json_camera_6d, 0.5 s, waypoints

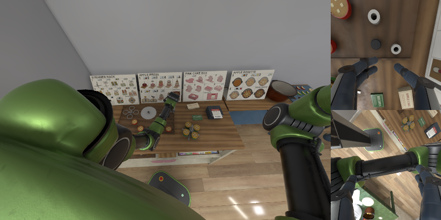R 301 107 176, 0 59 81, 54 -68 49, 126, tips 0 -75 146, 12 74 147, -12 74 147. L 68 -12 1020, 1 59 80, 12 -80 59, 35, tips 0 27 145, 12 -25 146, -12 -25 146. Base. Head 33 54. Camera 1706, 0 -59 -81
{"right": {"position": [0.301, 0.107, 0.176], "rotation": [-0.839, -0.441, 0.320, 0.544, -0.679, 0.492], "gripper": 0.126, "thumb": [0.000, -0.075, 0.146], "index": [0.012, 0.074, 0.147], "middle": [-0.012, 0.074, 0.147]}, "left": {"position": [0.068, -0.012, 1.020], "rotation": [-0.993, -0.093, 0.077, 0.120, -0.800, 0.588], "gripper": 0.035, "thumb": [0.000, 0.027, 0.145], "index": [0.012, -0.025, 0.146], "middle": [-0.012, -0.025, 0.146]}, "base": [0.000, 0.000, 0.000], "head": [0.576, 0.942]}

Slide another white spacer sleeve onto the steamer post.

{"right": {"position": [0.300, 0.107, 0.176], "rotation": [-0.839, -0.440, 0.320, 0.544, -0.679, 0.493], "gripper": 0.126, "thumb": [0.000, -0.075, 0.146], "index": [0.012, 0.074, 0.147], "middle": [-0.012, 0.074, 0.147]}, "left": {"position": [0.044, -0.023, 1.058], "rotation": [-0.998, -0.045, 0.042, 0.061, -0.809, 0.585], "gripper": 0.035, "thumb": [0.000, 0.027, 0.146], "index": [0.012, -0.025, 0.146], "middle": [-0.012, -0.025, 0.146]}, "base": [0.000, 0.000, -0.001], "head": [0.575, 0.942]}
